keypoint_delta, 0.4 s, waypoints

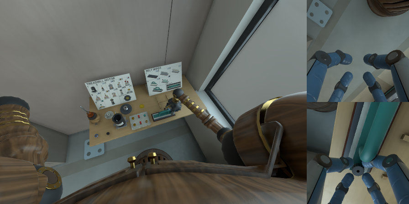R 193 922 475, 0 100 0, 18 0 98, 32, tips 0 -26 179, 26 0 179, 0 26 179, -26 0 179. L -575 625 -218, 0 100 0, 98 0 18, 40, tips 0 30 179, 30 0 179, 0 -29 179, -30 0 179. Base. Head -10 58. Camera 1799, 0 85 53, 100 0 0

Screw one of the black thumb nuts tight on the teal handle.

R500500500505500524496501476t500509500i492500500m500493500r509500500 L500500500505500501496500499t500500500i500500500m500500500r500500500
